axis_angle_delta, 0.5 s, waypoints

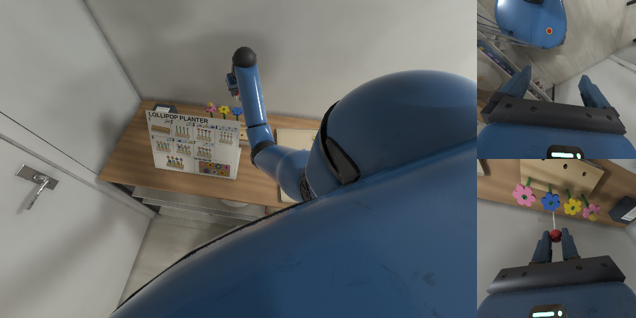R 637 -416 295, 40 -12 -91, 29 96 0, 23. L 138 215 113, 0 0 -100, 0 100 0, 94. Base. Camera 85 -38 864, 41 -29 -87, -58 -82 0

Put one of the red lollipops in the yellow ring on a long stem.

right position: 6.0 3.7 -3.4; rotation: 0.02 -0.05 1.00 8.3; gripper: 0.0
left position: 0.0 0.0 0.0
base: 0.0 0.0 0.1
